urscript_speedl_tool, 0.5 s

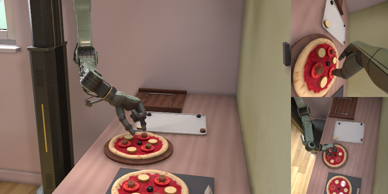R -30 518 1248, 43 79 -44, 71 1 71, 24, tips 19 27 149, 20 87 150, 8 52 88, -13 48 78. Camera 1404, 0 30 96, 100 0 0

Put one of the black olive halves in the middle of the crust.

speedl(in_tool([0.002, 0.030, -0.167, 0.00, 0.00, 0.00]), a=5)
rq_move(166)
set_thumb([0.000, -0.013, 0.000])
set_index([0.000, 0.011, 0.000])
set_middle([0.000, 0.000, 0.003])
set_ring([0.000, 0.000, 0.000])
